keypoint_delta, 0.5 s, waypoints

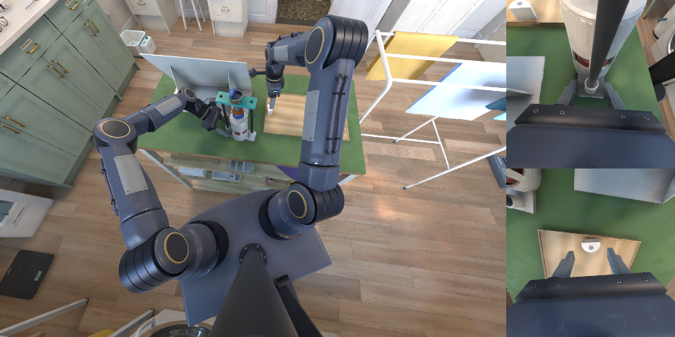R 84 614 603, 0 100 0, -9 0 100, 62. L -120 680 484, 69 70 -17, -24 0 -97, 51. Base. Camera 698, 0 92 38, 100 0 0

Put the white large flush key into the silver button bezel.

R503544501496500500504501501 L501501500501501510496501491 B500500500
